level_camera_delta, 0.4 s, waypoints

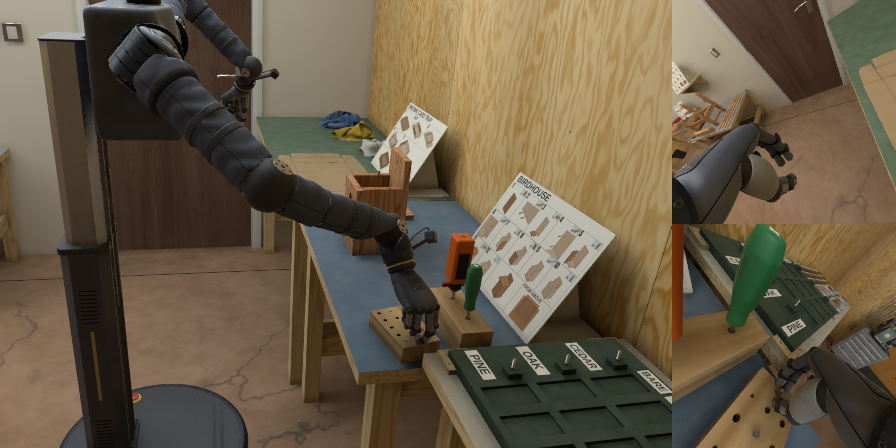R 209 669 1021, 0 100 0, 55 0 -84, 11, tips 15 33 124, 24 59 125, 6 59 125, -10 40 66, -21 39 60. L -303 466 1948, 0 100 1, 62 0 -78, 17, tips 15 -31 125, 24 -63 125, 6 -63 125, -10 -41 66, -21 -39 60. Base. Camera 723, 2 39 92, 100 -6 0

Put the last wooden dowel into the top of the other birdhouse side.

R500500500500500500489t500505500i500492500m500492500r500500500l500500500 L500500500500500500501t501500500i499500500m500501501r500500499l500500500 B500500500
